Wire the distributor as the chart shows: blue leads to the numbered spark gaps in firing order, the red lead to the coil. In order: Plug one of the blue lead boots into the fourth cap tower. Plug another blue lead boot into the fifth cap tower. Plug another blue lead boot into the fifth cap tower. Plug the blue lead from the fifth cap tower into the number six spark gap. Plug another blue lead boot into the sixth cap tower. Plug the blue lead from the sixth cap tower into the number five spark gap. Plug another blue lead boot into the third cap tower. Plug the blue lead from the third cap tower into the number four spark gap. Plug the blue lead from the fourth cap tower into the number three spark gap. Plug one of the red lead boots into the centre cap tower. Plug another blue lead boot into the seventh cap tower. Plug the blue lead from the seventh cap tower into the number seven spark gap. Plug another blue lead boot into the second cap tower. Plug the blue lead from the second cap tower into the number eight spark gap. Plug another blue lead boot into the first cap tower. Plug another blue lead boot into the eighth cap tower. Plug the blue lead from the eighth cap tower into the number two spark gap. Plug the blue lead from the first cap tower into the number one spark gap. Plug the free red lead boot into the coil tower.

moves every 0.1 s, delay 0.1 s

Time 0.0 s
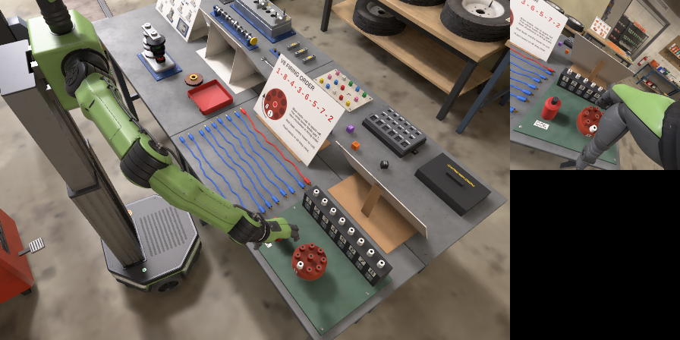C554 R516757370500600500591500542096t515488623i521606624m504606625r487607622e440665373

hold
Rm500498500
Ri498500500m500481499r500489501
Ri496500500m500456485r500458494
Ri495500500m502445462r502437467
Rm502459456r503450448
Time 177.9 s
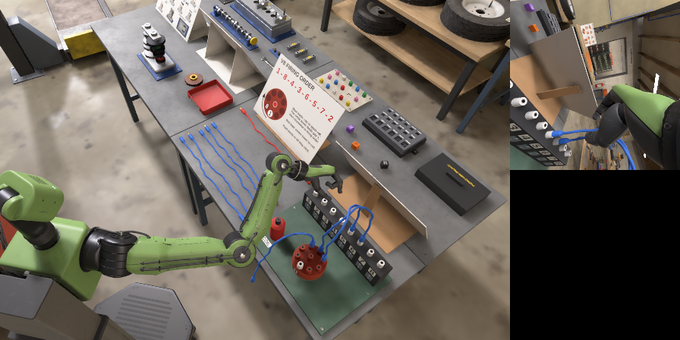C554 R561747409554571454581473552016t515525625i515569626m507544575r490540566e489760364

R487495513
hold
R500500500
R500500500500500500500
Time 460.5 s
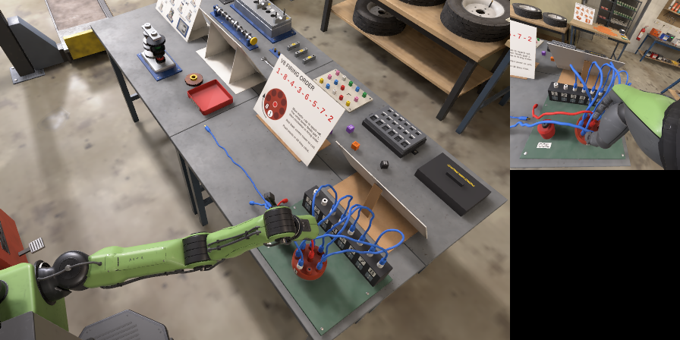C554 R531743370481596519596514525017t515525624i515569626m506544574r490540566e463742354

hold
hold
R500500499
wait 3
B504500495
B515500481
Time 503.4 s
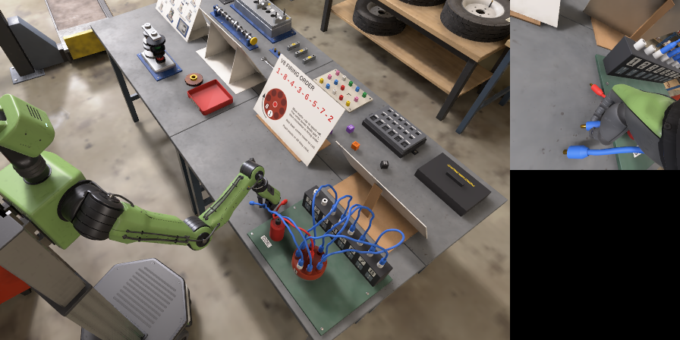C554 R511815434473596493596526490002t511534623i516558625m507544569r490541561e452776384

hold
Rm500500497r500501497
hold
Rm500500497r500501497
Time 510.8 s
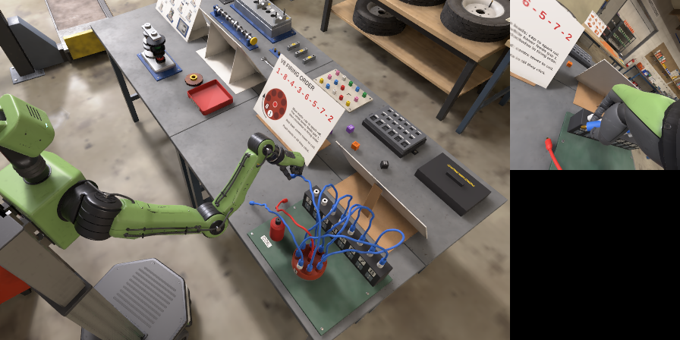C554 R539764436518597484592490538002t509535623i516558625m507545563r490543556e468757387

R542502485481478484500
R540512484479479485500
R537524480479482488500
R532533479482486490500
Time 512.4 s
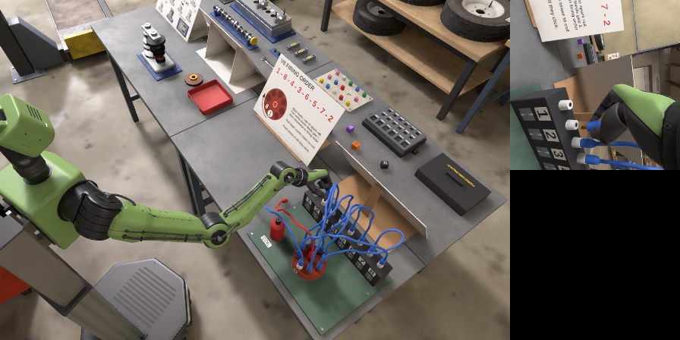C554 R565779424554575462564492576001t508535623i516558625m507545563r490543556e469759379

hold
hold
R500500500
hold
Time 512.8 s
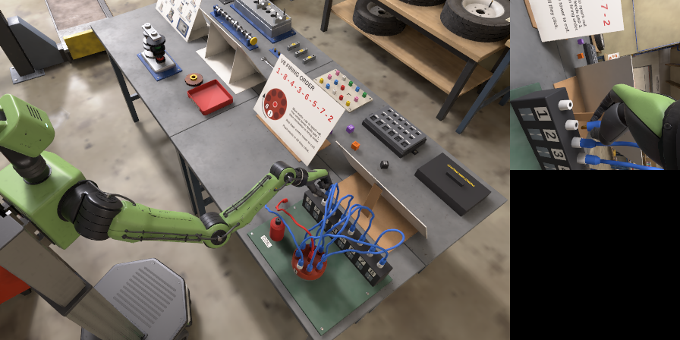C554 R565779424554575463564492576001t508535623i516558625m507545563r490543556e469759379

hold
hold
hold
hold
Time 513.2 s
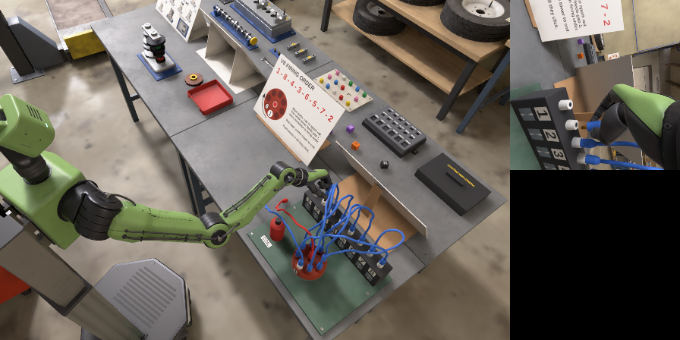C554 R565779424554575462564492576001t508535623i516558625m507545563r490543556e469759379

hold
hold
hold
hold
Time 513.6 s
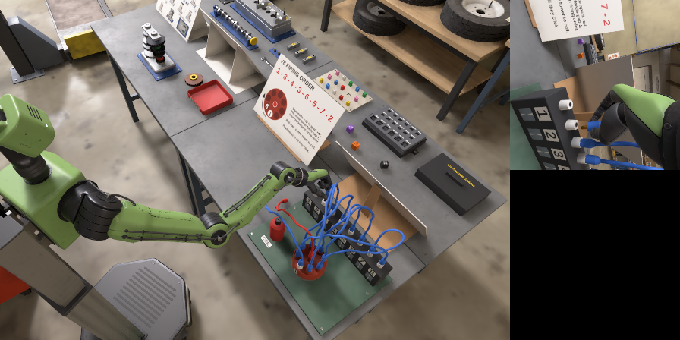C554 R565779424554575462564492576001t508535623i516558625m507545563r490543556e469759379

hold
hold
hold
hold
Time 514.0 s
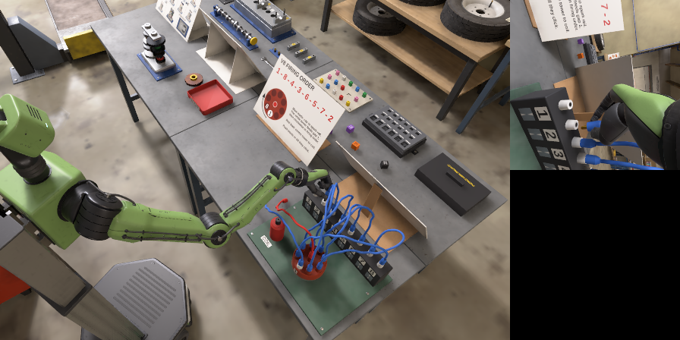C554 R565779424554575462564492576001t508535623i516558625m507545563r490543556e469759379

hold
hold
hold
hold
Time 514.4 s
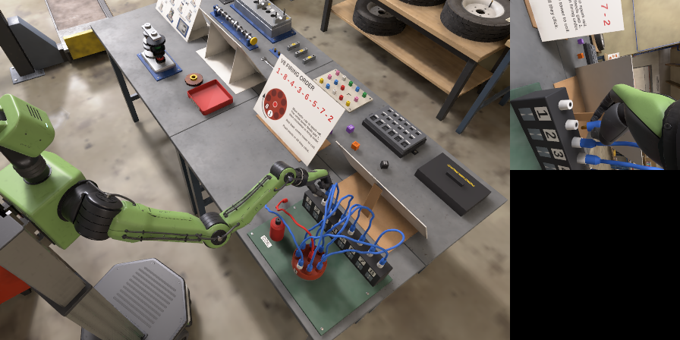C554 R565779424554575462564492576001t507535623i517558625m507545563r490543556e469759379

hold
hold
hold
hold
hold
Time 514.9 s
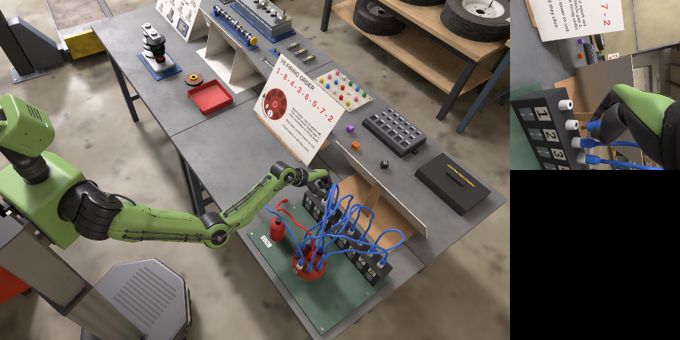C554 R565779424554575462564492576001t507535623i517558625m507545563r490543556e469759379

hold
hold
hold
hold
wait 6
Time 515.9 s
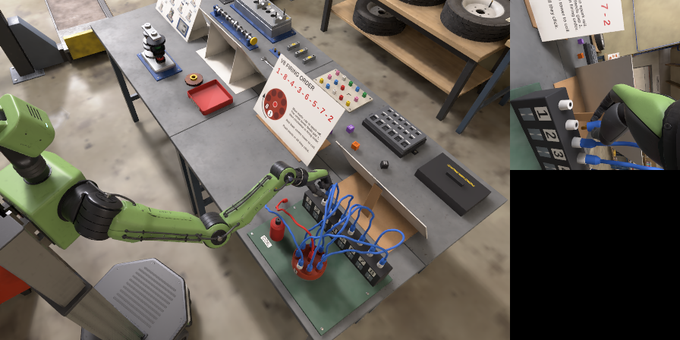C554 R565779424554575462564492576001t507535623i517558625m507545563r490543556e469759379

hold
hold
hold
hold
hold
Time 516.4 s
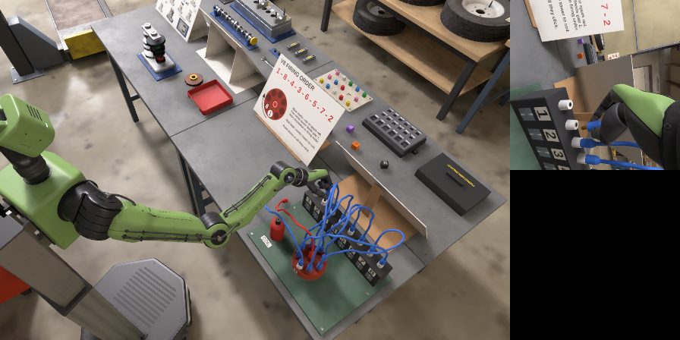C554 R565779424554575462564492576001t507535623i517558625m507545563r490543556e469759379

hold
hold
hold
hold
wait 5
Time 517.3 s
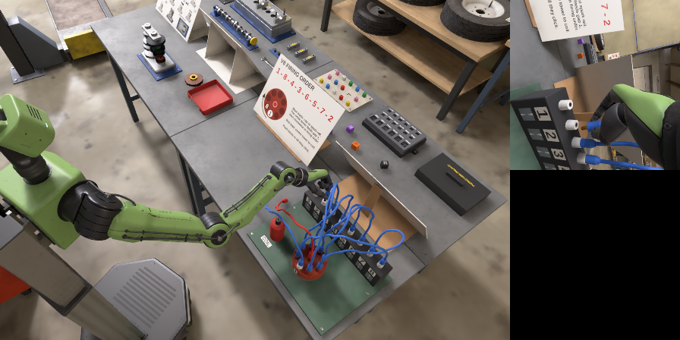C554 R565779424554575462564492576001t507535623i517558625m507545563r490543556e469759379

hold
hold
hold
hold
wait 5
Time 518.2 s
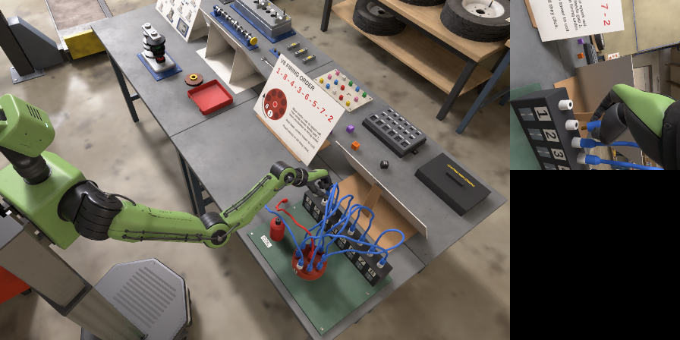C554 R565779424554575462564492576001t506536623i517558625m507545563r490543556e469759379

hold
hold
hold
hold
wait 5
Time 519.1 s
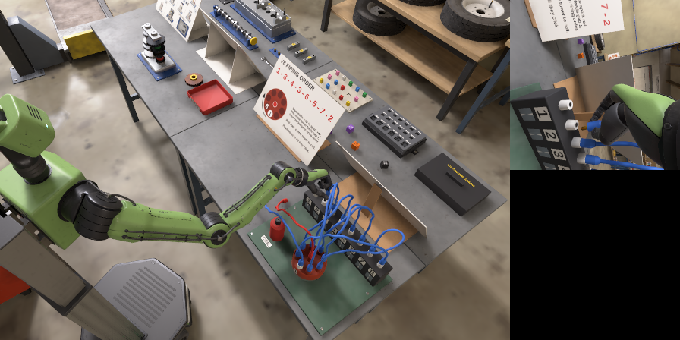C554 R565779424554575462564492576001t506536623i517558625m507545563r490543556e469759379

hold
hold
hold
hold
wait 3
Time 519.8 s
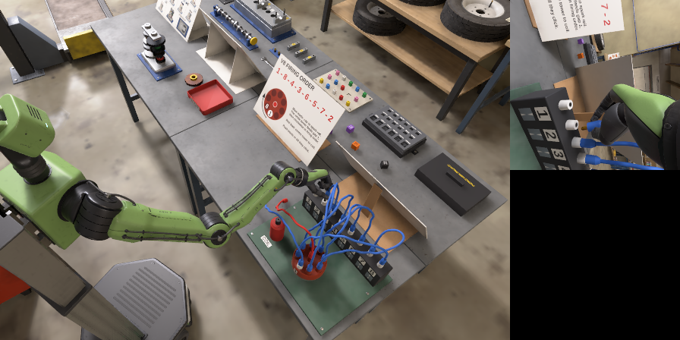C554 R565779424554575462564492576001t506536623i517558625m507545563r490543556e469759379

hold
hold
hold
hold
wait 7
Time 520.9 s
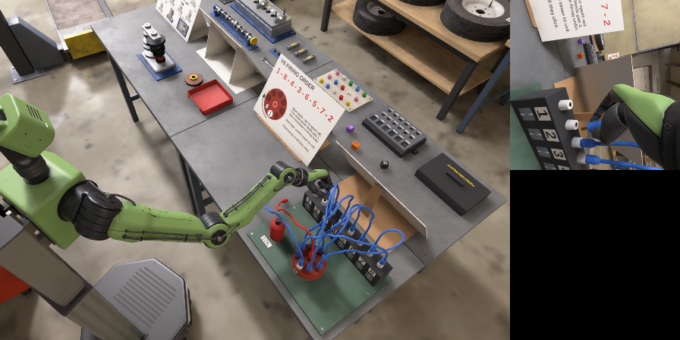C554 R565779424554575462564492576001t506536622i517558625m507545563r490543556e469759379

R499499501503500497500
R499498500507500494500
R498500499509499492500
R498502499510498492500
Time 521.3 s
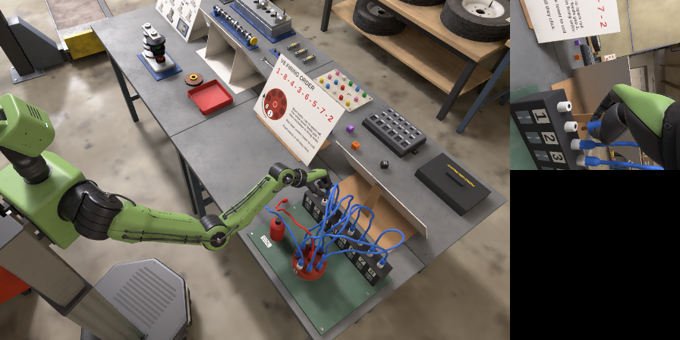C554 R565778425557575466563486576001t506536622i517558625m507545563r490543556e468761376

R498504499509497493500
R499504500508497494500
R499502500
hold
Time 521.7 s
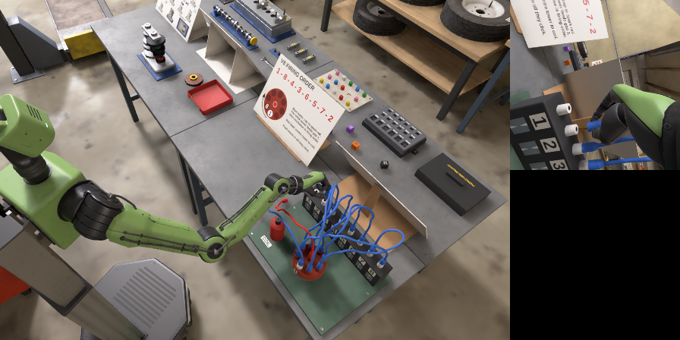C554 R564780425566572477559470575000t506536622i517558625m507545563r490543556e466764368

hold
hold
hold
hold
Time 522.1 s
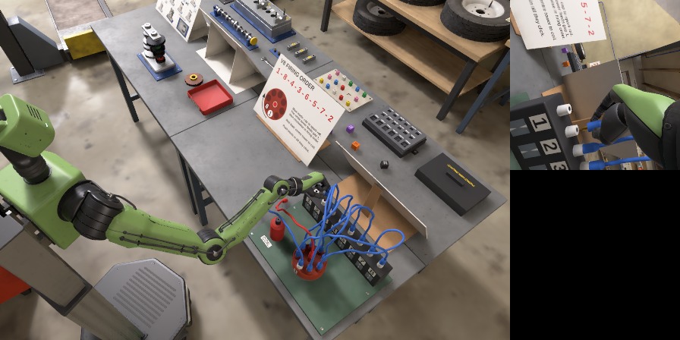C554 R564780425566572479558469575000t506536622i517558625m507545563r490543556e466765367

hold
hold
hold
hold
hold
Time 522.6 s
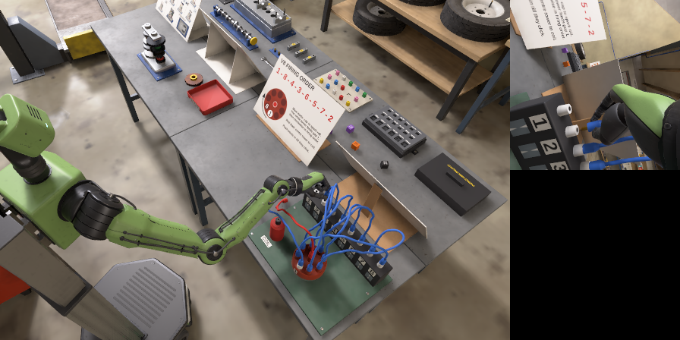C554 R564780425566572479558469575000t505536622i517558625m507545563r490543556e466765368

hold
hold
hold
hold
hold
